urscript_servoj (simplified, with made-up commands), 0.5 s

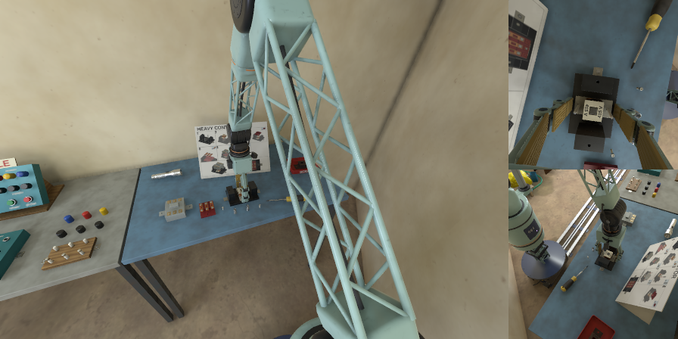R joints 0 41 112 0 27 92, 745 -1 33, 0 0 -100, -100 3 0, 104. Torso joints 143. Base. Head -20 38. Camera 61 180 725, 74 -27 -61, -34 -94 0
servoj([0.0014, 0.7189, 1.9515, -0.0016, 0.4721, 1.5993])
rq_move(105)
set_torso([0.143])
set_base([0.000, 0.000, 0.0000])
set_head([-0.3509, 0.6618])

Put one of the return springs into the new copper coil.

servoj([0.0016, 0.6845, 1.9461, -0.0009, 0.5108, 1.5984])
